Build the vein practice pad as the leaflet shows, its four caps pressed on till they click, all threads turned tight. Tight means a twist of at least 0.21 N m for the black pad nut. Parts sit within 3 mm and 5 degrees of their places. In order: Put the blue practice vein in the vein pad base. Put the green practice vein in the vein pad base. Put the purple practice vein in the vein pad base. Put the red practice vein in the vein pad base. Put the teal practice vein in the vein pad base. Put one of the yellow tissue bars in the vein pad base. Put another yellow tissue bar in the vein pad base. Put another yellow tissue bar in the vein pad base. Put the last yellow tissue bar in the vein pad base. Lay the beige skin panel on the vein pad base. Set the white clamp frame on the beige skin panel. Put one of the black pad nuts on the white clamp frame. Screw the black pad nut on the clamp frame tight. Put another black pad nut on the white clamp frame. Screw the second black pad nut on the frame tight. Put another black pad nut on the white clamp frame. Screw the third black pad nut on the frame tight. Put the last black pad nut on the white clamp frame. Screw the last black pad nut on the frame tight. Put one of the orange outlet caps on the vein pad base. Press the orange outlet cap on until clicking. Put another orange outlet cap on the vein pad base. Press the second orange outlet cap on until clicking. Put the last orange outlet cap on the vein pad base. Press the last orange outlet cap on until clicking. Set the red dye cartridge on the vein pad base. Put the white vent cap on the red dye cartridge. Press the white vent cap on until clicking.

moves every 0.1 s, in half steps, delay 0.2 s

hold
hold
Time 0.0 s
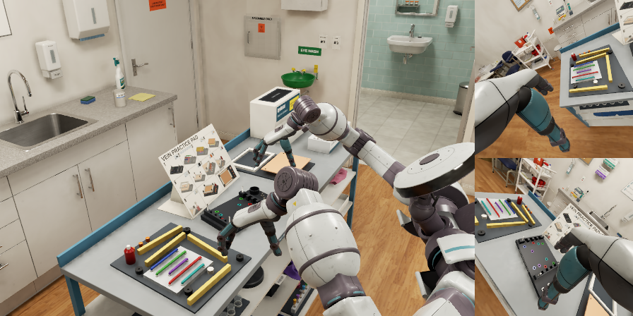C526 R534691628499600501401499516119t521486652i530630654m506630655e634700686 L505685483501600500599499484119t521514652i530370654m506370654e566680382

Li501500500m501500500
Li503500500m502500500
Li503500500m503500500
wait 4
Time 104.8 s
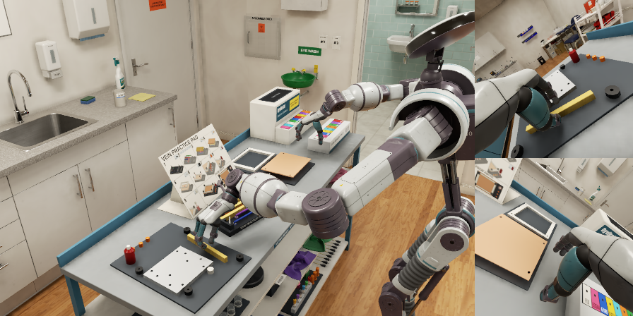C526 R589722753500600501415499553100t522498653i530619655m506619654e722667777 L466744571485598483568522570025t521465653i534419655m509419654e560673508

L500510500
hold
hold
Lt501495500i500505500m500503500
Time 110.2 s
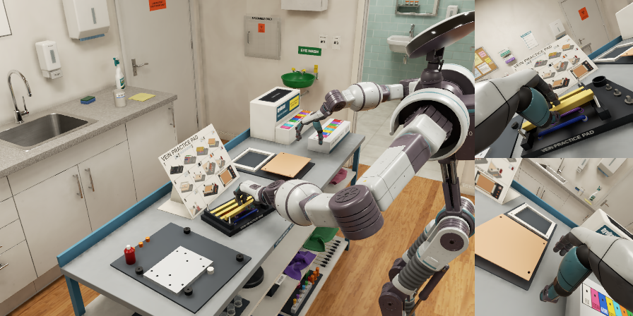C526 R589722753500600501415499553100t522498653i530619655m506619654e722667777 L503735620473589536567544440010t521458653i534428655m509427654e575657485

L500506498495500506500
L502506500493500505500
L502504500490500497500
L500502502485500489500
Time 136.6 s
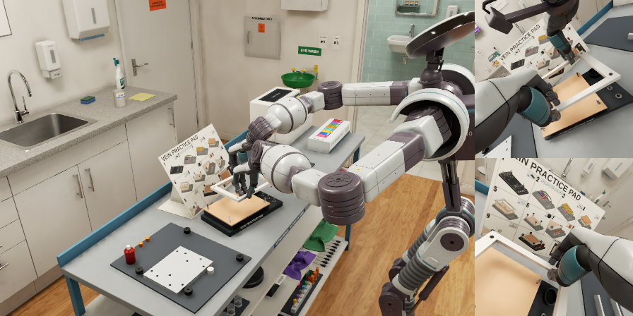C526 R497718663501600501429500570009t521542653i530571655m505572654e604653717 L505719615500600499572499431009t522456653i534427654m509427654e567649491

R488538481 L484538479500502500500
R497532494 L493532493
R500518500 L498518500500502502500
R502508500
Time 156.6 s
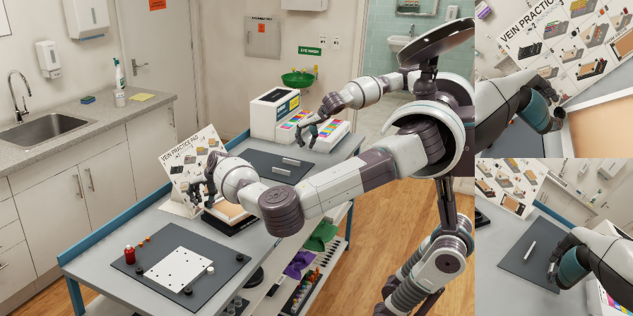C526 R580714721499600500417499556024t521535653i530580655m506580654e709643751 L459733623501600499583499444040t521474654i534414654m509414654e527667503

L479500538500496502500t502493500
L500500544500496502500t503493500
L520502542500494500500t505495500
L538502523500494500500t506500500
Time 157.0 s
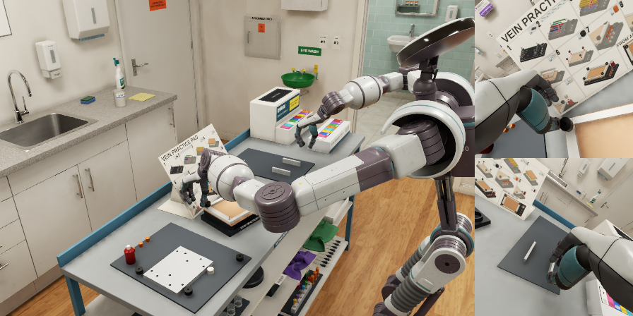C526 R579714721499600500417499556024t521535653i530580655m506580654e709642751 L453733627500600499584499446035t517469653i534414654m509414655e525667509

L546502504t506504501
L542502482500496502500t503507501
L531502469500496500500t500509501
L512504459500494500500t498509501
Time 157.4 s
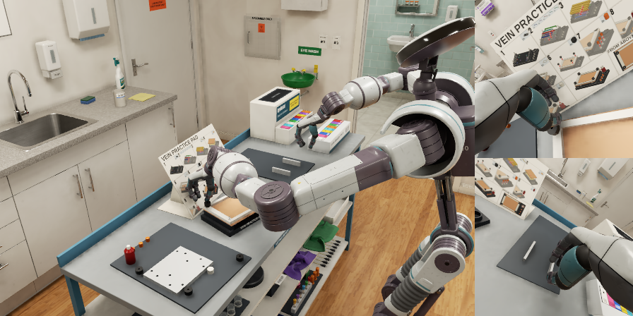C526 R580714721499600500417499556024t521535653i530580655m506580654e709643751 L460733631500600499586499449028t525462652i534414654m509414655e525668512

L496504459t496508501e507490466
L477502464500496500500t494506501
L466500475500496500500t493502500
L459500492500496500500t494498500
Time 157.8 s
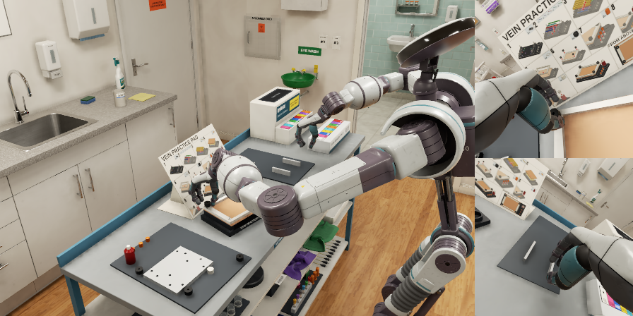C526 R580714721499600500417499556024t521535653i530580655m506580654e709643751 L462734624500600499587500451040t526474654i534414654m509414655e527668505

L459502508500496500500t495495499
L469502527500496500500t498494499
L485500539500496500500t501494499
L506498543500496500500t504495500
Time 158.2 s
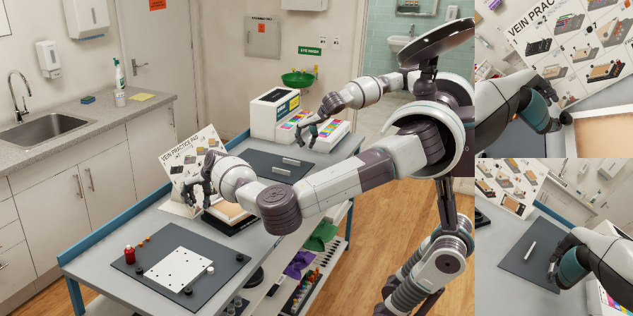C526 R579714721499600500417499556024t521535653i530580655m506580654e709643751 L454734623501600499589499454041t517475654i534414654m509414655e526668506

L525500536500494500500t505497500
L540502520t506500501e500502504
L546504500500496502500t506505501e503500486
L540502479500494502500t504508502e509498471
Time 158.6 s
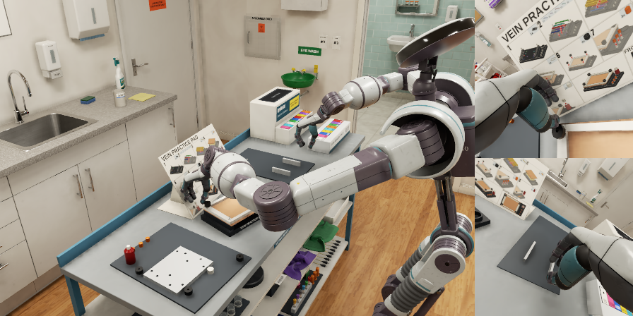C526 R579714721499600500417499556024t521535653i530580655m506580654e709643751 L455733631501600499590499457029t518463652i534414654m509414655e524669513

L529504466500494500500t500510502
L510502457t497509501
L494504455500496500500t496507500
L477502464500496500500t494504500
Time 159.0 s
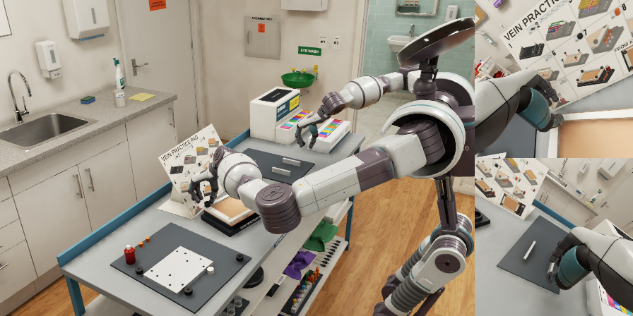C526 R580714721499600500417499556024t521535653i530580655m506580654e709643751 L462733628500600500592500460035t527469654i534414654m509414655e526669509

L464500477500496500500t494500500
L460500496498496500500t496497500
L463500513500496500500t498496499
L473500532500496500500t499495499
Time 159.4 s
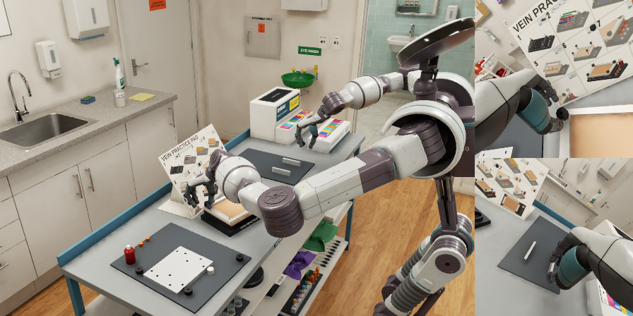C526 R579714721499600500417499556024t521535653i530580655m506580654e709643751 L457734621500600500593500462042t520476654i534414654m509414655e527668505

L486500541500494500500t502494499
L510500543t504494500e489502537
L529500537500496500500t508497501e494500522
L543502518500496500500t509502501
